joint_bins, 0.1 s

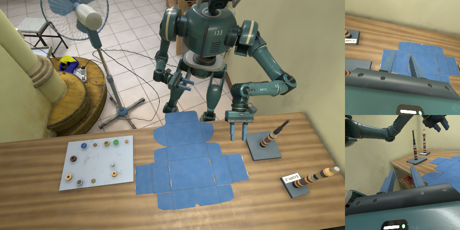R joints -12 13 -8 128 -87 70 -65, 303 -18 162, 11 99 1, 99 -11 1, 42. L joints 71 46 -63 105 34 -87 -113, 604 266 239, 73 23 -64, 31 -95 1, 39. Torso joints 382. Base. Camera 1027 82 967, -52 -15 -84, -29 96 1

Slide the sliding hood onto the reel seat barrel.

128 128 128 128 128 128 128 97 128 128 128 128 128 128 128 91 128 147 119 116
